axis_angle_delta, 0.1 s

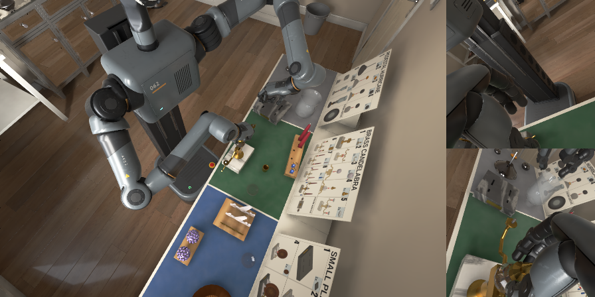R 377 101 198, -1 0 -100, 18 98 0, 28, tips 16 24 123, 25 68 125, 6 69 125, -13 41 57. L 377 302 270, -1 1 -100, 90 43 -1, 45, tips 17 -16 124, 26 -77 125, 6 -78 125, -13 -40 67. Base. Camera 626 -285 996, -30 33 -89, 74 67 0

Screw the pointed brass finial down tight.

right position: 0.1 0.0 0.0; rotation: 0.01 0.02 1.00 27.5; thumb: 0.1 0.1 0.0; index: 0.0 0.1 0.0; middle: 0.0 -0.1 0.0; ring: 0.0 -0.1 0.5
left position: 0.0 0.0 0.0; gripper: 4.6; thumb: 0.0 0.0 0.0; index: 0.0 0.0 0.0; middle: 0.0 0.0 0.0; ring: 0.0 0.0 0.0
base: 0.0 0.0 0.0
